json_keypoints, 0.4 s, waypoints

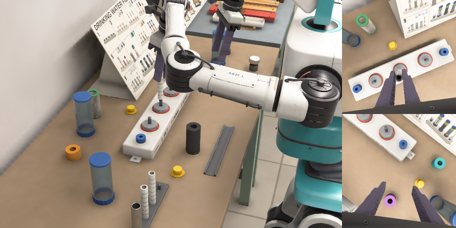R 402 -305 999, 18 11 -98, 51 -86 0, 67. L 526 -46 1026, 20 -5 -98, -24 -97 0, 17. Base. Camera 51 1238 1807, 27 -78 -56, -95 -32 0
{"right": {"points": [379.8, -318.0, 1116.3, 379.3, -268.0, 998.9, 423.9, -342.9, 999.1]}, "left": {"points": [502.1, -40.0, 1143.1, 521.5, -63.4, 1025.6, 530.4, -27.7, 1025.7]}, "base": [0.0, 0.0, 0.000]}

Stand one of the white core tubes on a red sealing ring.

{"right": {"points": [379.8, -318.1, 1116.3, 379.2, -268.0, 998.9, 423.8, -342.9, 999.1]}, "left": {"points": [501.5, -41.5, 1128.2, 523.0, -56.9, 1010.7, 527.9, -37.2, 1010.8]}}
